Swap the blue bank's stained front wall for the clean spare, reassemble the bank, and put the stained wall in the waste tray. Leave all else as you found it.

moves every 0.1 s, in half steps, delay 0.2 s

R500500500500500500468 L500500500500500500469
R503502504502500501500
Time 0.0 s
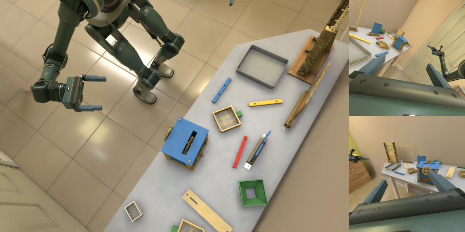C568 R414697354599514499501489401110e339729417 L520704459470507405411461525110e492732563

R509504509505498503500 L498500499501500498500
R519510519512496506500 L495502497504500497500
R531516532520494508500 L493502496507500495500
R541522544526492511500 L488502496508500493500
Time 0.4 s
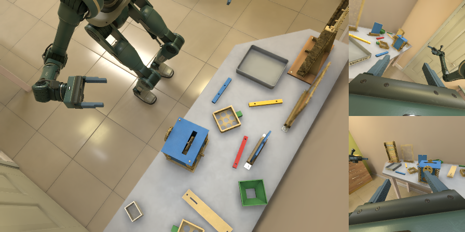C568 R416698356599516501502493400081e338728417 L520704459470508405411462525079e492731563

R548524552531490514500 L487502495509500491500
R552526556534490513500 L483504493513500489500
R554526557536490514500 L482504491515500488500
R554526557535490516500 L480504492516500486500
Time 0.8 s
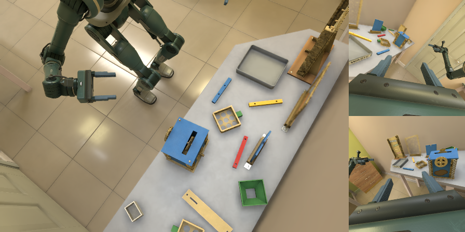C568 R425703367596524512508515402078e336726417 L517705458471517406409466522079e494729564

R552526556535490516500 L480504492517500484500
R552526556534490513500 L478506491517500484500
R552526556534488513500 L478504491516500486500
R552524556535488516500 L480504492518500487500
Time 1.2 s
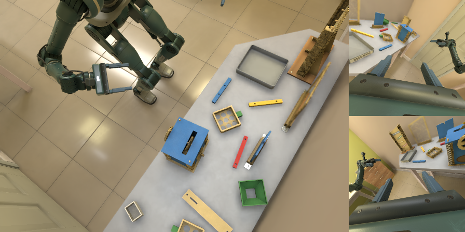C568 R436709379592529525512541410078e335723413 L513706456473532409405474518079e498725565

R554524557535490516500 L480506492519500485500
R554524557534490513500 L480504492517502484500
R552524556534490513500 L479504493516502486500
R552522556535490516500 L480504492516500486500
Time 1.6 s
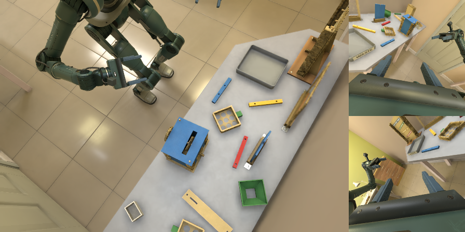C568 R448714391586531540513563424078e337720406 L508707454477546414403482516079e503721563

R552522556535490516500 L480504492516500486500
R552522556534488513500 L481504493516500486500
R554520557534488513500 L480502494516500486500
R554520557534490513500 L483502493515500488500
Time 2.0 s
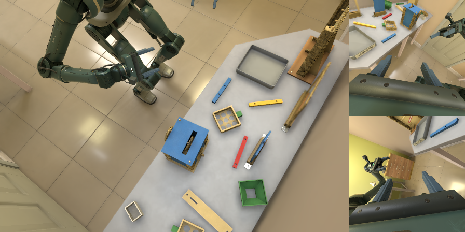C568 R458719404579528554510582443078e344719397 L504708452483558420402490514079e507717559

R554520557536490514500 L485502494512500490500
R551520554534490513500 L487502495511500492500
R547516549529490513500 L488502496509500491500
R539514543526492511500 L493502496508500493500
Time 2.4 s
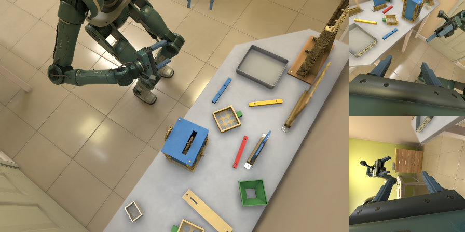C568 R469724415573521565504594466078e356723392 L501708451488566426401496513079e510715554

R532512534520494508500 L494500499505500496500
R524508524515496506500 L494500499504502497500
R515504515510498503500 L496500498504502497500
L498500499
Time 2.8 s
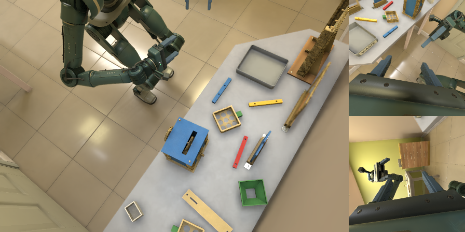C568 R476727423568515572498598481078e365728393 L499708451490570429401500513079e512713551

R502502501
R500500500
hold
R500500500
R500500500500498500500 B501499499
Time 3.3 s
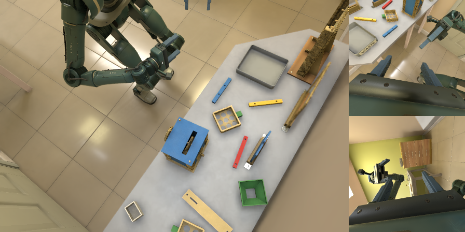C568 R476727424568514572498598483078e366729394 L499708451490571430401500514079e512713550

B504496497
B509491494
B514486490
B518482487
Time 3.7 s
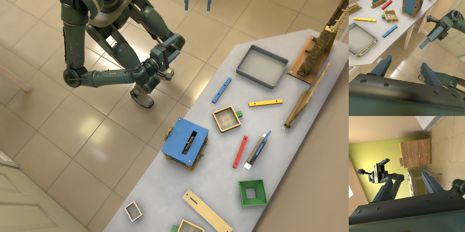C568 R476727420568514572498598483078e366729392 L499708446490571430401500515079e513713547

B521478484
B524474482
B528470479
B531467477
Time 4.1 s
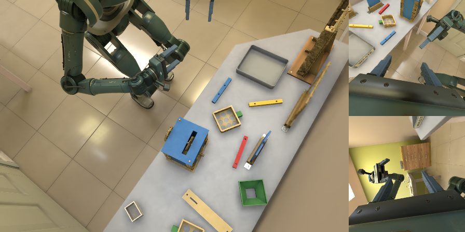C568 R475727403572514568497598483078e363729381 L499708429486571431402500520079e517713530

B533465475
B535463474
B536461472
B537460472
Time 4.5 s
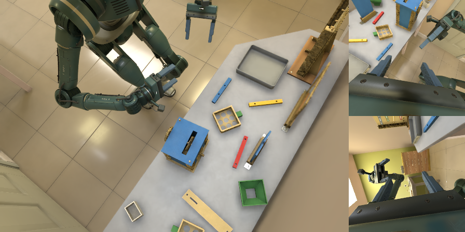C568 R472727381576514564496598483078e359729365 L498708405482571432403500526079e523713502

B537460471
L500500500 B538460472
B537461472
B536462473
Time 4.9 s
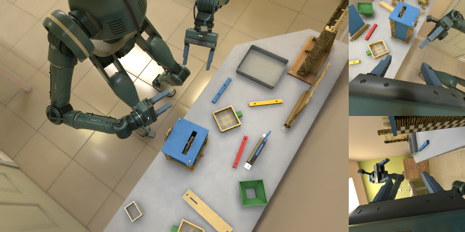C568 R467727353581514557494598484078e352729347 L494708375476571433406500534079e527713470

B534464474
B532466476
B529469478
B526472480
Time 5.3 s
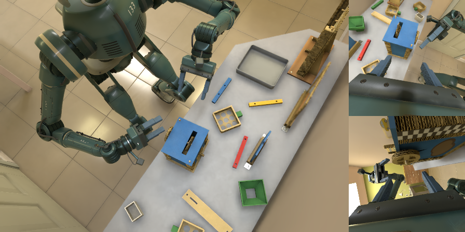C568 R460727328585514551493598484078e345729330 L489709348471571436409500541079e529713440

B523476483
B520480486
B516484488
B511488491
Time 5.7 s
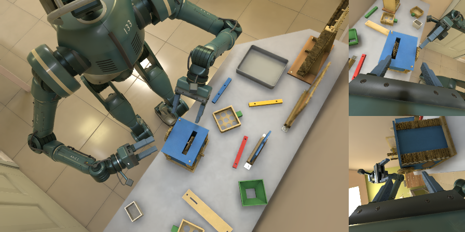C568 R453727310588514546492598485078e339729320 L483709328468571437411500546079e529713419

B507493495
hold
hold
hold
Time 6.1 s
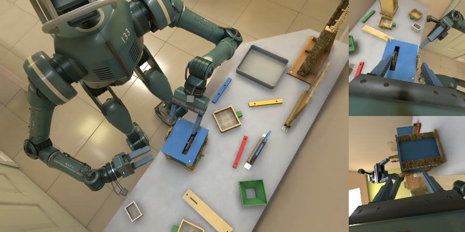C568 R451727306588514545492599485078e337729316 L482709323467571438412500547079e528713412

hold
hold
R503500506 L500502500
R509502514 L499504502
R517502527 L499510502
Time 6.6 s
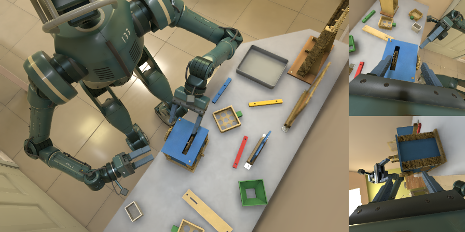C568 R452727306588514545492598485078e337729316 L482708324467571438412500547079e528713413

R525502538 L498514504
R532506548 L497518505
R535506554 L497522505500498500500
R534506551 L498524504
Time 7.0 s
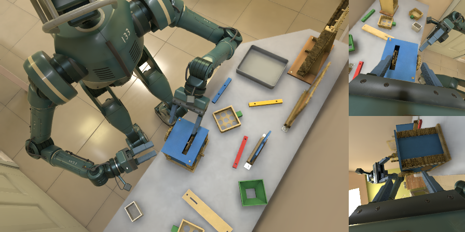C568 R456728313588514545492598485078e339731317 L482711324467571438412500547079e528714414

R533504544 L497526505
R529502531 L498524504
R527500523 L498522504
R520500513 L499522502
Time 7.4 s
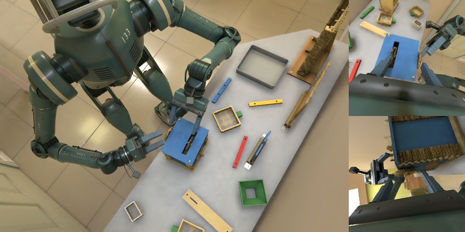C568 R463729323588514545493599485078e344734318 L481716325467571437411500546079e527717417

R517500507501500503500 L499520502
R512502504 L500516500
R507500504500500500500 L500514500
L500512500
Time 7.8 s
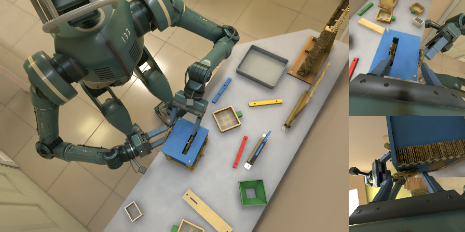C568 R467729325588514545492598485078e347735317 L481720325467571437411500546079e526718420

R500500500500500500493 L500510500500498500500
L500506500
R500500500500500500493 L500504500
hold
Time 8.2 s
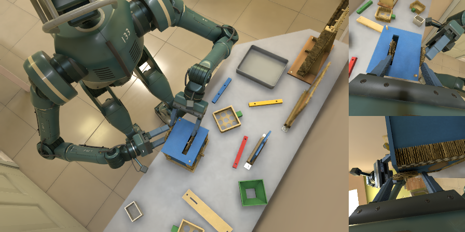C568 R467729326588514545492599485071e347735317 L481723325468571437411500546079e526719421

R500500500500500500493
hold
R499502497500500500493 L500500500
hold
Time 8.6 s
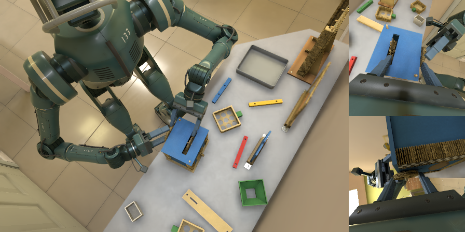C568 R467729326588514545492599485061e347735317 L481723325468571437411500546079e526719421

hold
R500502500 L500500500500500500497
L500500500500500500496
hold
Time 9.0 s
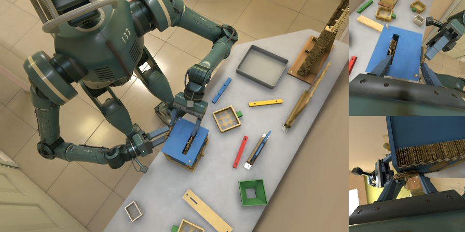C568 R467729326588514545492599485061e347735317 L481723325468571437411500546079e526719421

L500500500500500500497
hold
L500500500500500500497
hold
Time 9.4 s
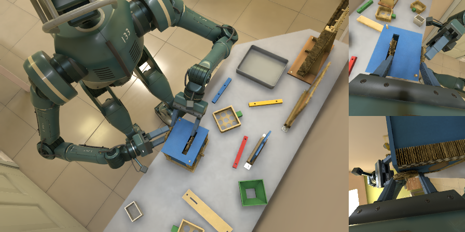C568 R467729326588514545493599485061e347735317 L481723325468571437411500546072e526719421

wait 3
L500500500500500500497
L500500500500500500496
L500500500500502500508
hold
hold
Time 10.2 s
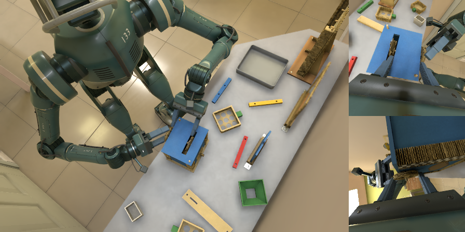C568 R467729326588514545493599485061e347735317 L481723325468571437411500545069e526719421

L500500500500500500500
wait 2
R500504500
R500506500
R500510500 L500498500501500498500
R500514500 L500496500503500495500
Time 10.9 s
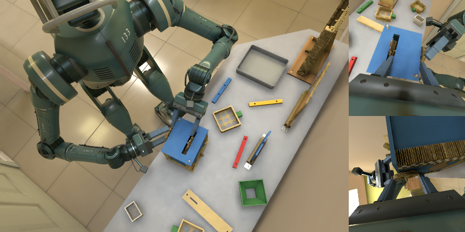C568 R467729326588513545493599485061e347735317 L481723325468571437411500546069e526719421

R500516500 L500492500503500490500
L498488499503500486500
R501516498 L498486499502502483500
L500482500501502480500
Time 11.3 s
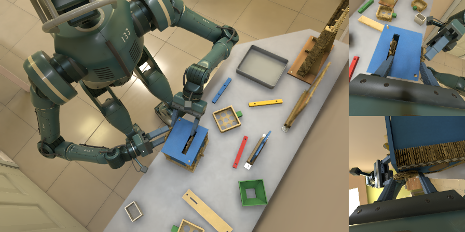C568 R467729326589512545495599485061e347736318 L481722325473574439411505546069e526718418

L500480500501500480500
L500480500502500483500
L500482500502500488500
L501486498502500492500
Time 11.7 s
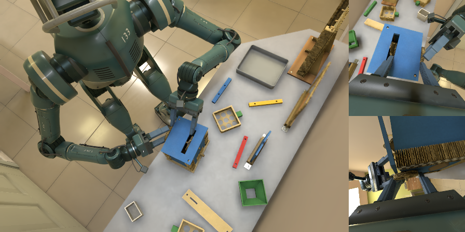C568 R468729325589512545495599485061e348736318 L481718326483578440413517546069e527714411

L501488498500500504500
L503488499496500521500
L503490499496500529500
L502490501496500529508
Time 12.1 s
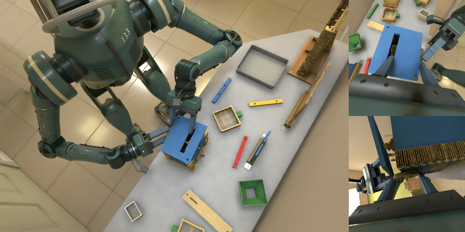C568 R468729325589512545495599485061e348736318 L481715325480577439413514546068e528713411

R497516501 L503492499496500521500
L503496499497500514500
L501498498
hold
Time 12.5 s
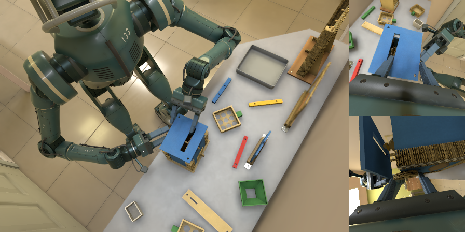C568 R468729326589512545495599485061e347736318 L481714326468571437411501546067e527716416

hold
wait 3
R498514499 L500490500
R498510499 L502476501
R498502499 L508462502
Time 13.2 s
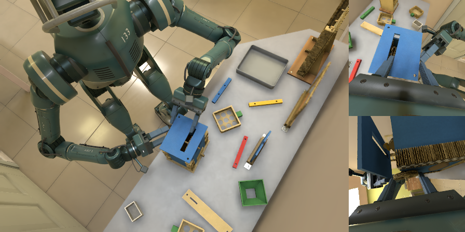C568 R468729326589512545495599485061e347736318 L481713326468571437411500546067e528715416

R498494499 L518454505503500499500
R498486499 L531450509
R499476502 L538452513504500497500
R499466502e506494489 L537456515
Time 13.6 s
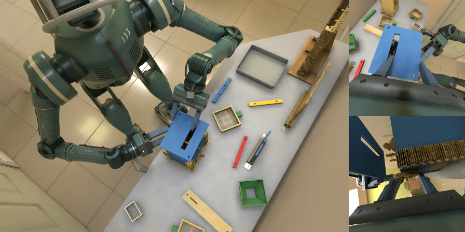C568 R467728325588514545492599485061e347734316 L484705326468571438411500546067e530710413

R500458500e507494486 L534460513504500497500
R500452500e508490480 L528466510
R501452498e507486477 L523472507
R503456486e512486477 L515482506501500498500
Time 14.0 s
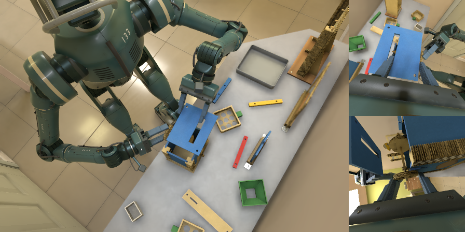C568 R467721325588514545492599485061e348733313 L491696329469573439411501546067e533704414

R504466471e513488480 L510490503
R505482451e516492481
R507494438e517494484 L502500501
R509498430e522494484 L500508500
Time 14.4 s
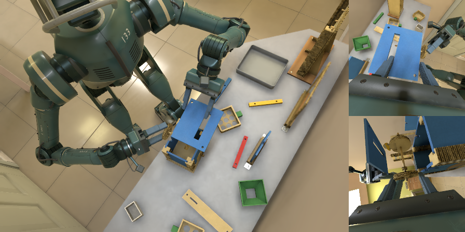C568 R468712321588514545492599485061e351730308 L494692330470574440411501546067e534702414

R509498430e524494483 L500516500
R508500437 L500532500
R507500447 L500548500
R506500463 L500562500
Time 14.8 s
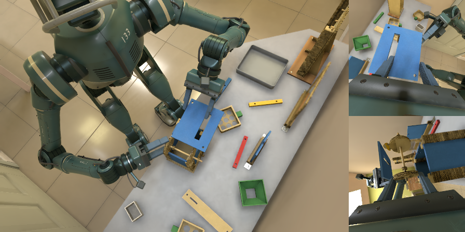C568 R470712307588514545492599485061e355729305 L494695330470574440411501546067e534704416

R505500478 L499570502
R501500489 L499574502
L500572500
L500564500
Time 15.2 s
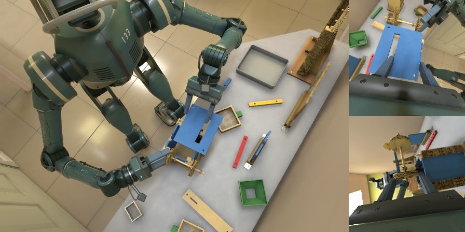C568 R471712300588514544492599485061e358728303 L494708331470574440411501546067e531711423

L500552500e484524521
L500534500
L500520500
R500502500500498500500 L500510500
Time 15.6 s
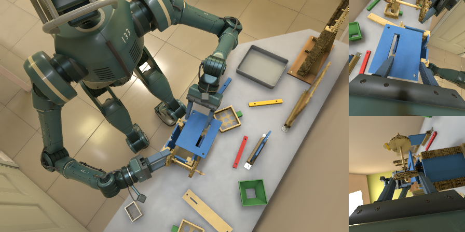C568 R471712300589514544492599485061e357728304 L494720330470574440411501546067e528715428

L500506500
hold
L500500500500500500512
hold
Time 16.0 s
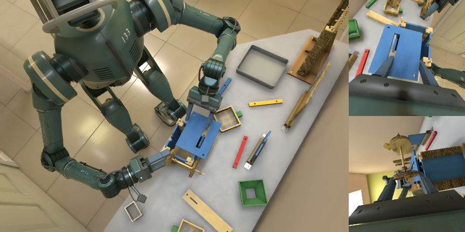C568 R471712300588514545492598485061e358728303 L494722330470574440411501546067e528716428

hold
hold
hold
hold
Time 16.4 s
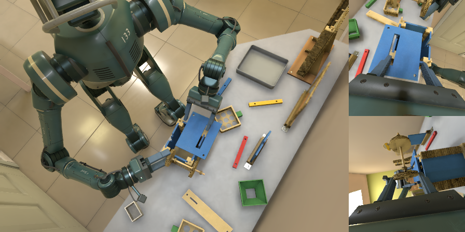C568 R471712300588514545492599485061e358728303 L494722330470574440411501546079e528716428

R503500504 L500492500
R505502507 L500482500
R508504515 L500472500
R510504521 L496466500502500501500
R513506523 L481470493506500497500
R511508522 L465480484512500495493
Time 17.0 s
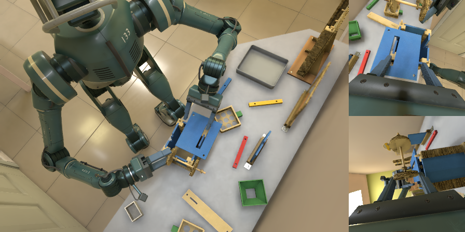C568 R472713302588514545492599485061e358729304 L494718330470574440411501546079e529714426

R509510518 L445492476518500491500
R506510510 L433500472522500489500
R503512504 L431504473523500487493
R500512500 L436504476522500489500
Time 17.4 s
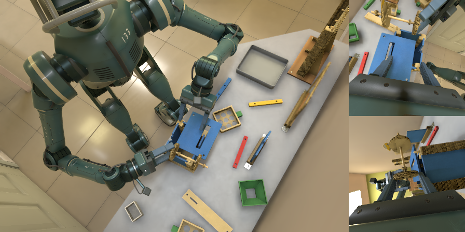C568 R474714306588514545492599485061e359730305 L483715326474582449411501546072e528711408

R500512500 L446504479518500491493
R500512500 L459506483512500495500
R500516500 L476508490508500497493
R502520501 L489510494
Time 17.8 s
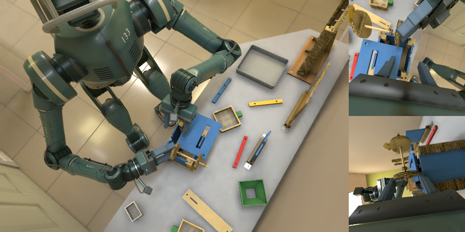C568 R474716306588514545493599485061e359731306 L473716322480589460411500546058e523708391

R502522501 L497510496503500499493
R502524501 L499508497
R502526501 L501504498500500500493
L501504498
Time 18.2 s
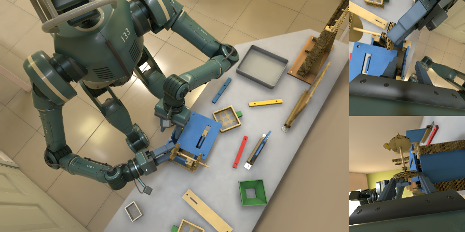C568 R474716306588513545494599485061e359731306 L470717321481591463411500546044e522708389

L503504499500500500493
hold
L501500498500500500493
hold
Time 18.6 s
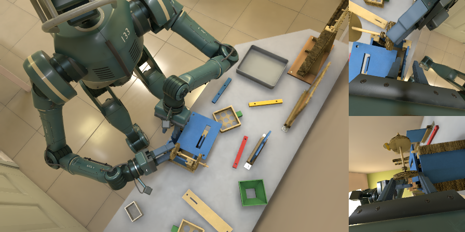C568 R474716306588512545494599485060e359731306 L470718321481591462411500546030e522708390

L501500498500500500497
hold
hold
L504502497
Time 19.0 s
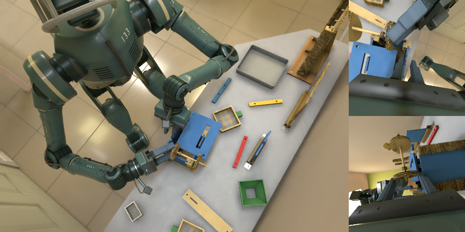C568 R474716306588512545494599485060e359731306 L470718321481591462411501546020e522708390

hold
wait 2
L503510499
R502528501 L504520497
L503530495501500503500
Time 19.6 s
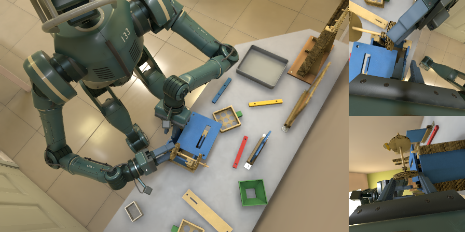C568 R474716306588512545494599485060e359731306 L470718321481591462411501546020e522708390

L503536495
R500530500 L502538496
L501536498
L501532498
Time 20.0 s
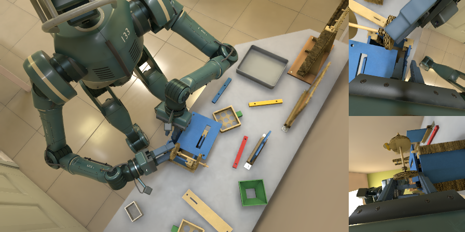C568 R474716306588512545494599485060e359731307 L471724320480591463411499546020e522711393

L501526498
L503518499
L503512499
L501506498
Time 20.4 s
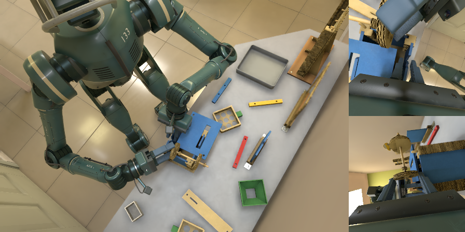C568 R474716306588512545495599485060e359731307 L471730320480591463411499546020e522714395

R500532500
hold
hold
L501502498500500500495
hold
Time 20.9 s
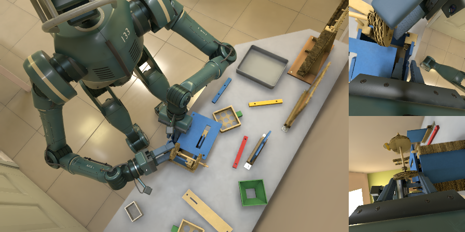C568 R474716306589511545495599485060e359731307 L471731320480591462411500546020e522714396

L501502498500500500495
hold
L502500496500500500497
hold
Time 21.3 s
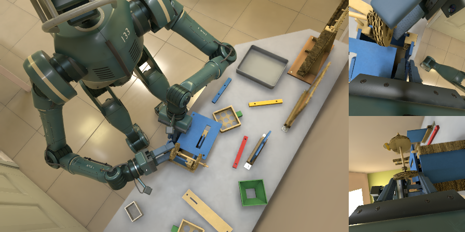C568 R474716306589511545495599485060e359732307 L471731320480590462411500546010e522714396

L502500496500500500497
hold
hold
L502500496500500500505
